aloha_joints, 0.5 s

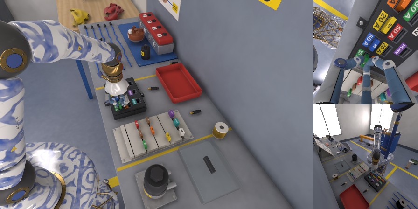R joints -41 20 13 110 -7 50 42, 327 328 64, 2 0 -100, 97 26 2, 2, tips 0 -12 145, 4 7 142, -5 6 144. Torso joints 477. Camera 384 -188 677, 13 62 -77, 99 -14 5
[-0.711, 0.349, 0.223, 1.918, -0.122, 0.874, 0.735, 0.02, 0.000, -0.012, 0.145, 0.004, 0.007, 0.142, -0.005, 0.006, 0.144, 0.477]

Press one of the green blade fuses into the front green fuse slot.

[-0.716, 0.378, 0.219, 1.931, -0.132, 0.835, 0.744, 0.39, 0.000, 0.028, 0.109, -0.034, -0.019, 0.091, 0.034, -0.020, 0.089, 0.477]
